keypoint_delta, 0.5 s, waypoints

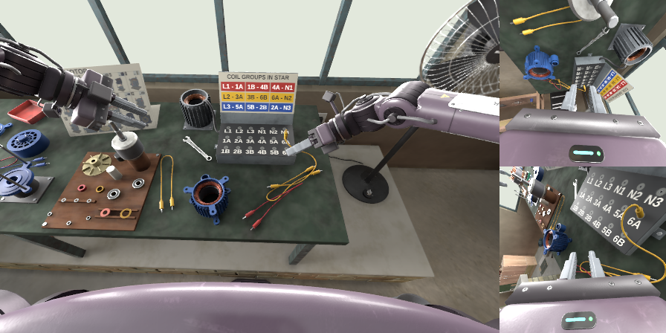R 124 459 377, -76 65 0, 52 61 59, 23. L -269 349 390, 62 74 26, -7 -28 96, 24. Base. Head 2 55. Camera 588, 0 82 58, 100 0 0

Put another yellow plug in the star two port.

R490561472507503471466464505 L500500500 B500500500 E500500
